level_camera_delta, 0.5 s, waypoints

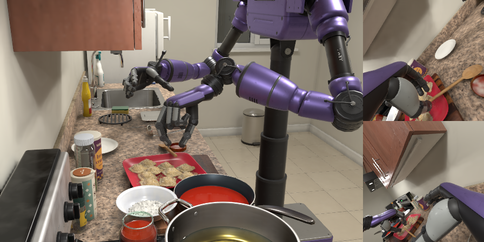R -139 405 1754, 46 24 -86, -84 -19 -50, 168, tips 26 -19 216, 37 182 218, 7 183 219, -22 184 213, -49 181 180. L -19 522 1333, -15 95 -27, 96 20 18, 31, tips 26 -53 218, 42 -110 220, 11 -111 219, -17 -70 116, -38 -68 104. Camera 631, 0 31 95, 100 -1 0

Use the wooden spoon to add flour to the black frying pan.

R500500500500500500500 L495540489500500501500t500500500i500500500m500500500r499500500l501500500
